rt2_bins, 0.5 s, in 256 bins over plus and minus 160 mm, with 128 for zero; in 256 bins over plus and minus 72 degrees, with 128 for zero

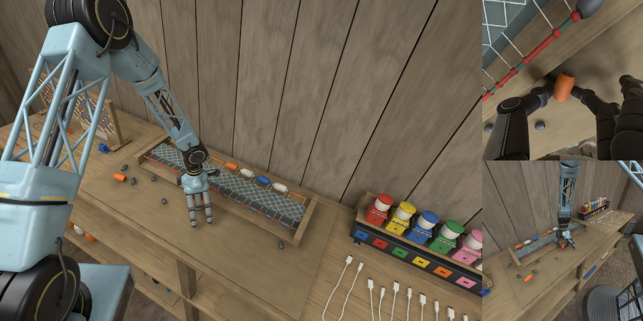R 595 -192 44, 4 2 -100, -93 -36 -4, 29, tips 0 -28 175, 30 108 169, 0 24 178, -30 106 171. Base. Camera -111 -324 878, 76 -4 -65, 1 -100 7

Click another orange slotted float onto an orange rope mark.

0 129 112 173 127 128 139 231 128 128 128 128 120 132 128 128 128 128 122 130 128 128 128
